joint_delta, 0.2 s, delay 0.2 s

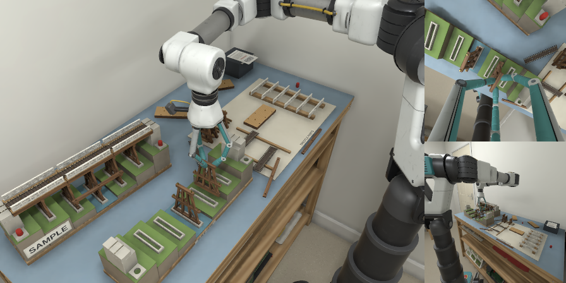R joints 83 54 -91 108 -96 86 6, 453 -193 156, -1 0 -100, -67 -74 0, 18, tips 0 -5 199, 17 11 200, -17 11 200. Torso joints 482. Base. Camera 500 480 817, -7 -75 -66, -100 9 0

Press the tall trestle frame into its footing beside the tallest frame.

R499488498491497502503485t500510496i497493498m502493498 B500500500
